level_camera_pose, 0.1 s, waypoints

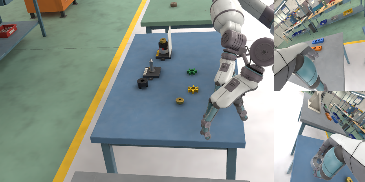R 285 901 1282, 0 100 -1, -61 0 -79, 47, tips 21 23 153, 30 91 154, 5 90 154. L 195 707 869, 0 100 0, 92 0 40, 119, tips 22 14 152, 30 -130 154, 6 -130 154. Base. Camera 1845, -6 54 84, 99 11 0
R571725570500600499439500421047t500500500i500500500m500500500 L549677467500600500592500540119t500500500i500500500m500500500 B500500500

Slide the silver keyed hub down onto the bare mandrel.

R569724572500600499439500421033t503532492i499478495m501489497
